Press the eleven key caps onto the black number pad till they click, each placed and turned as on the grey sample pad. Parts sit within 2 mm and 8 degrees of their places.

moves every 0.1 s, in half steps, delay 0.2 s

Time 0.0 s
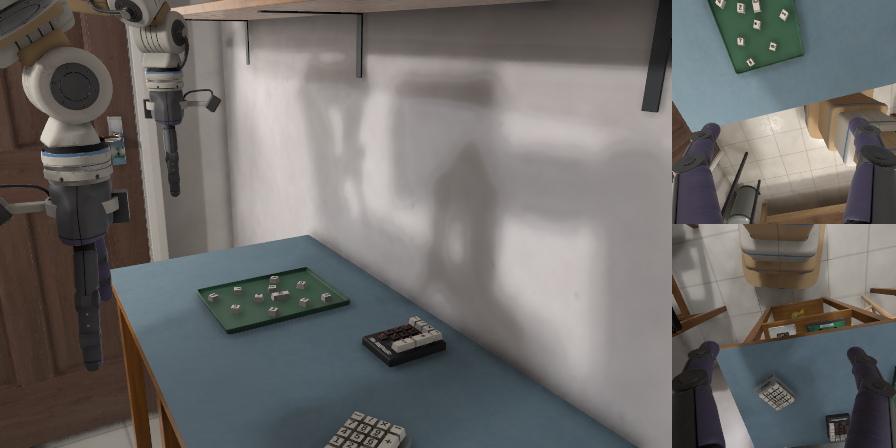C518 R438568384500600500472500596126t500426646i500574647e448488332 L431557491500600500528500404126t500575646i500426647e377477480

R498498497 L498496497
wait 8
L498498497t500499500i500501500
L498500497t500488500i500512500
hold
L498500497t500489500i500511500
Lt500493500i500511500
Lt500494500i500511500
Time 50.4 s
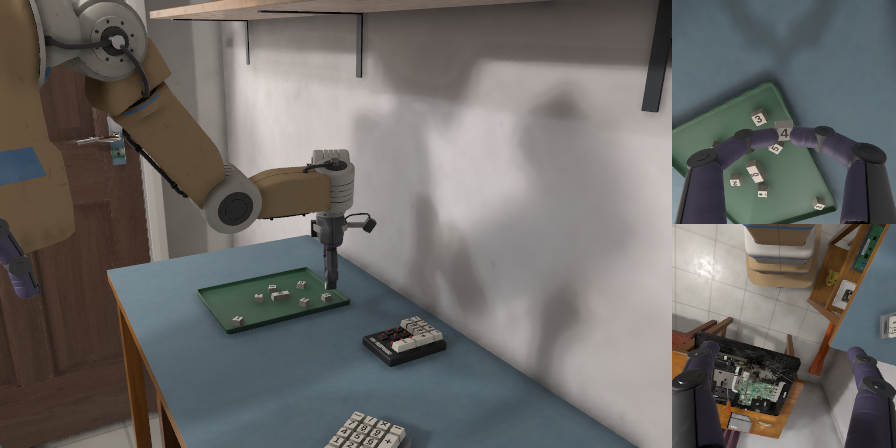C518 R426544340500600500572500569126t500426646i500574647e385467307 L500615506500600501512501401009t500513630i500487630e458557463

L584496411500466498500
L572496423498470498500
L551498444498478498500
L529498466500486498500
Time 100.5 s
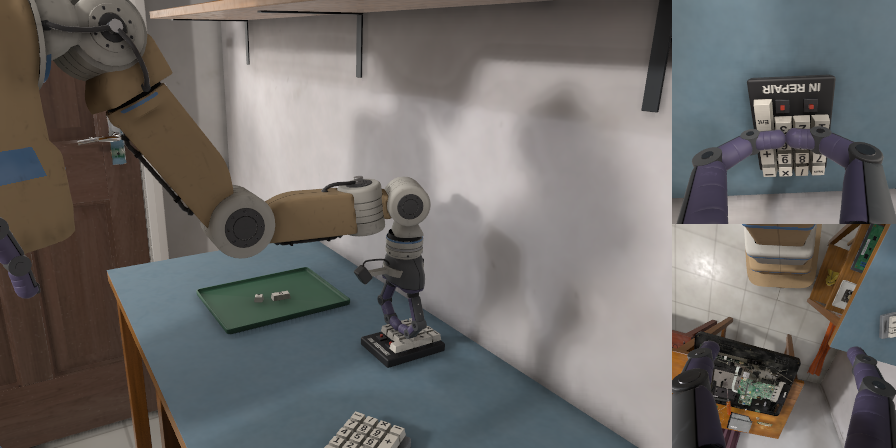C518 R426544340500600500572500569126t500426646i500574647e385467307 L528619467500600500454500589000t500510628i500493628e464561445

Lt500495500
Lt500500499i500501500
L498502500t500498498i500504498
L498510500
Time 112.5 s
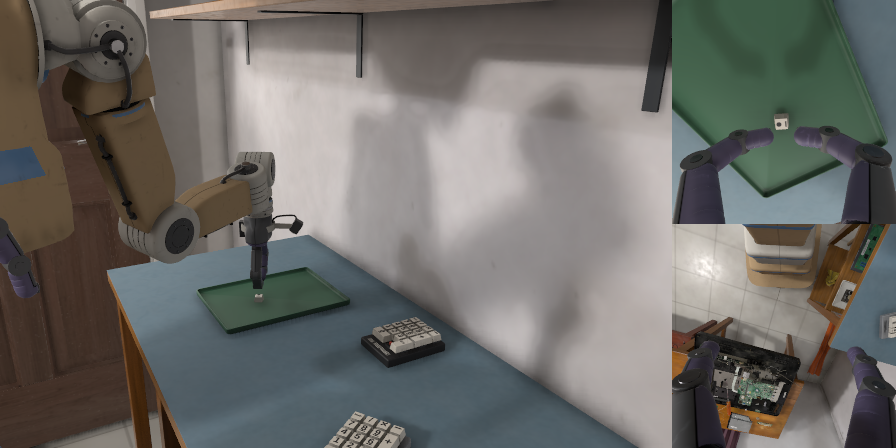C518 R426544340500600500572500569126t500426646i500574647e385467307 L462618515500600500499500400018t500517630i500483631e433567457

hold
L495514497
L495530495
L497532494
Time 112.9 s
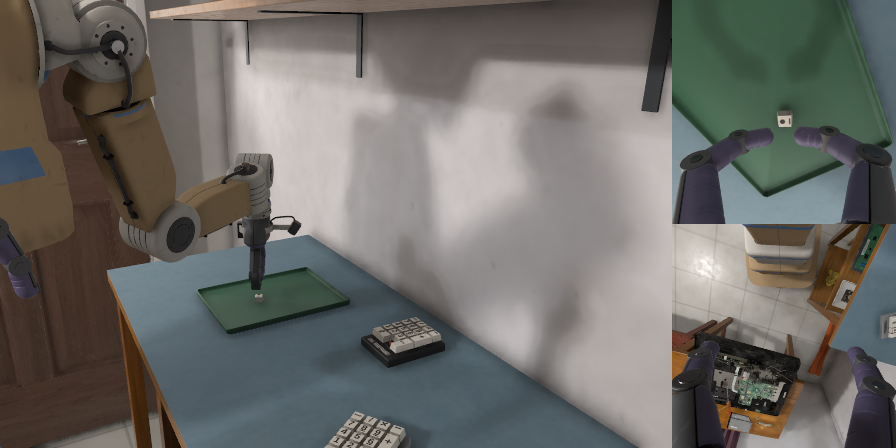C518 R426544340500600500572500569126t500426646i500574647e385467307 L462618516500600500500500400018t500517630i500483631e433567457

L498522498
L498510500
L498504500t500495500i500505500
hold
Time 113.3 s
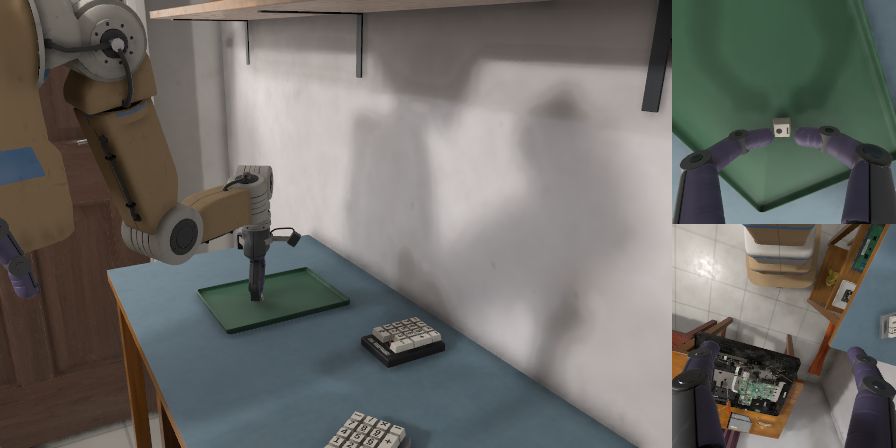C518 R426544340500600500572500569126t500426646i500574647e385467307 L461624515500600500500500400018t500517630i500483631e435568455

Lt500495500i500505500
Lt500497500i500505500
Lt500500499i500503498
Lt500499498i500506497
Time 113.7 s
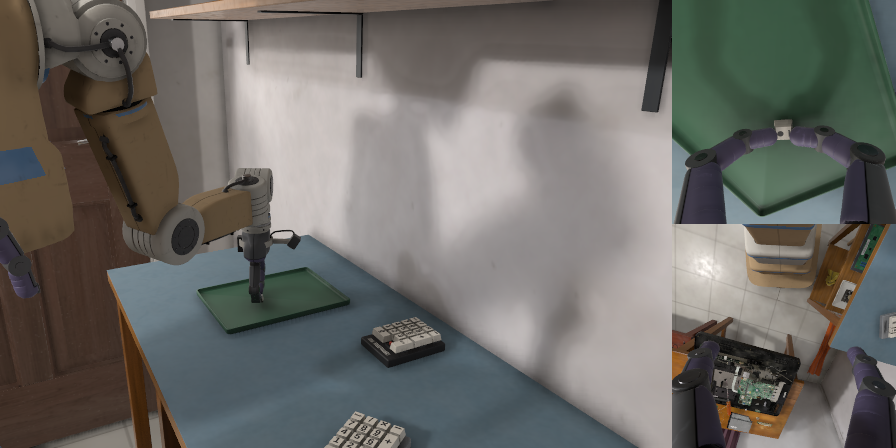C518 R426544340500600500572500569126t500426646i500574647e385467307 L461625515500600500500500400010t500513630i500486631e435568455

Li500505496
Lt500496498i500506497
Lt500495498i500506497
Li500507497
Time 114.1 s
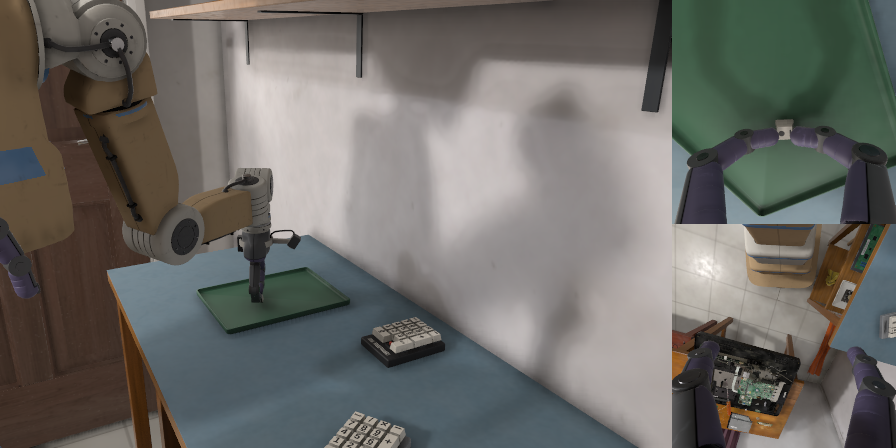C518 R426544340500600500572500569126t500426646i500574647e385467307 L461625515500600500500500400010t500514630i500488630e435568455

Lt500494497i500508496
L500494498i500509496
L507474493500504500500i500510495
L520454483500510500500t500493496i500511494
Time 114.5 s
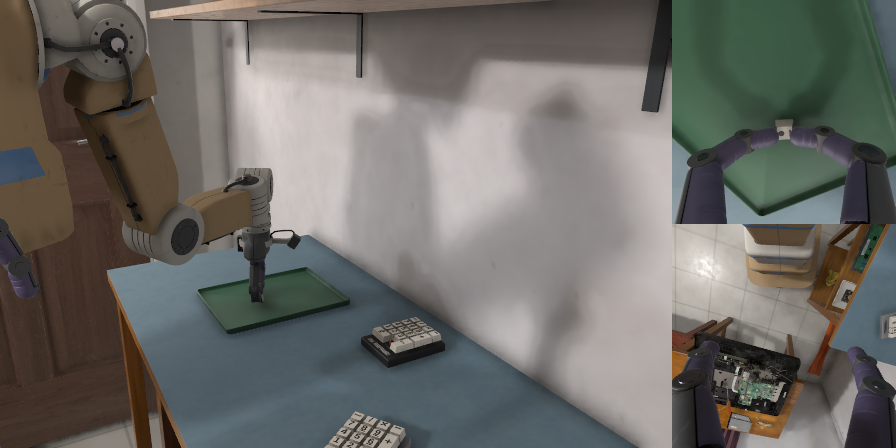C518 R426544340500600500572500569126t500426646i500574647e385467307 L461625515500600500500500400009t500514630i500488631e435568455

L541448464500522500500
L561458445500534498500
L581472430500544498500
L590486423498548500500
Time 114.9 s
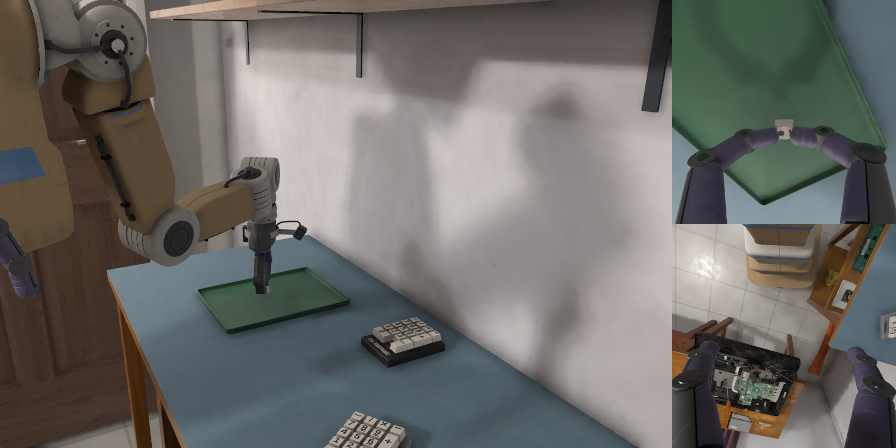C518 R426544340500600500572500569126t500426646i500574647e385467307 L466618512499600501493500400009t500513630i500488631e433568455

L599494417498550500500
L598496419498550498500
L599496417498552498500
L597496417500550498500
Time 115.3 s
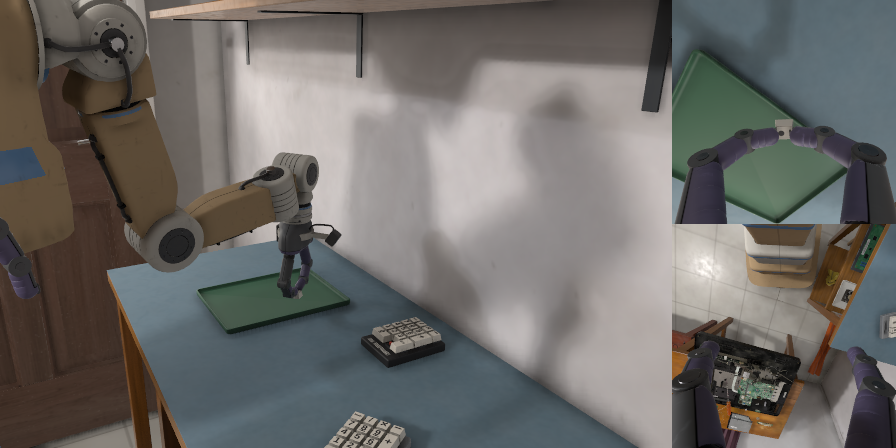C518 R426544340500600500572500569126t500426646i500574647e385467307 L484615496499600501461500408009t500513630i500488631e436569452

L595498418500550498500
L597498417498550498500
L590498425498548498500
L574498439498540498500
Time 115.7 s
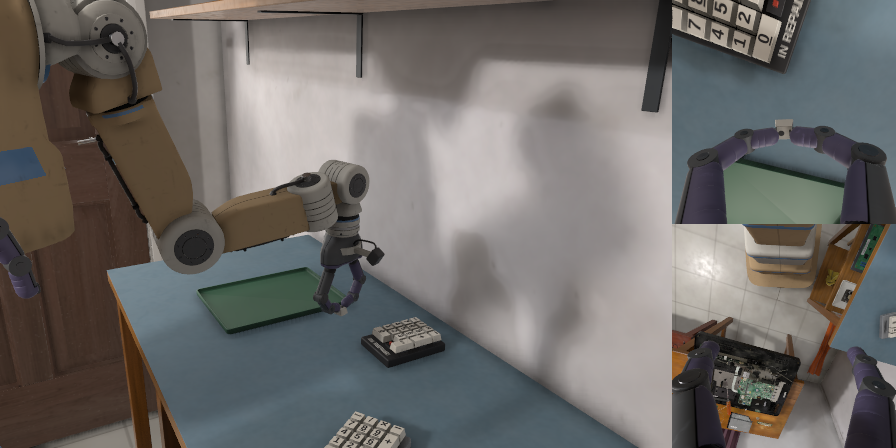C518 R426544340500600500572500569126t500426646i500574647e385467307 L505615479499600501431500427009t500513630i500488631e446568448

L554498454500530498500
L532500471499518496500
L512498486
L501498496498502498500
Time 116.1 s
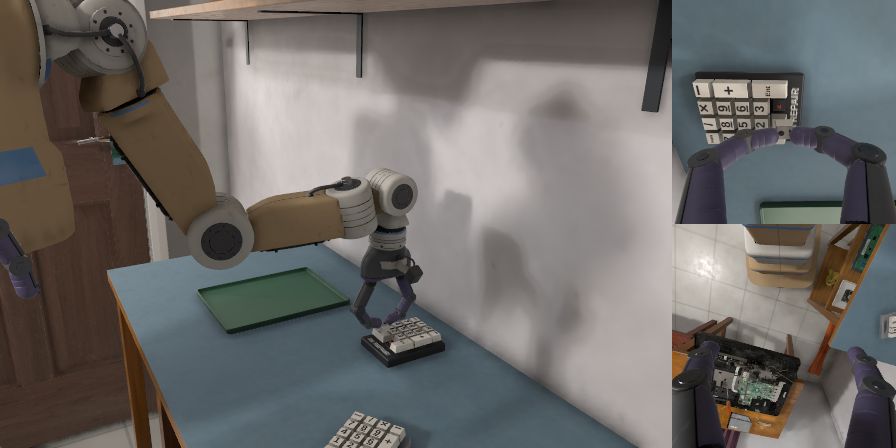C518 R426544340500600500572500569126t500426646i500574647e385467307 L521615466499600501413499450009t500513630i500488631e458564444

hold
hold
L498504500
L500514500
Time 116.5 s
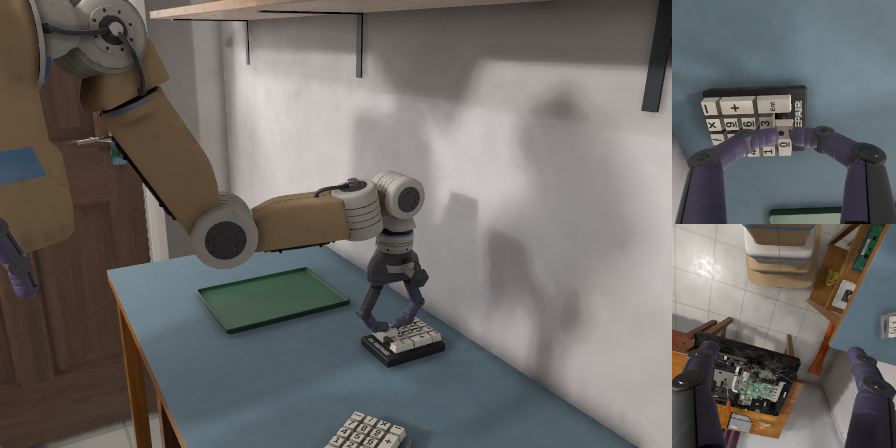C518 R426544340500600500572500569126t500426646i500574647e385467307 L523616465500600500412500453009t500513630i500488631e459564443

L498516500
L498514500
L496508501
L496504501t500494496i500509495
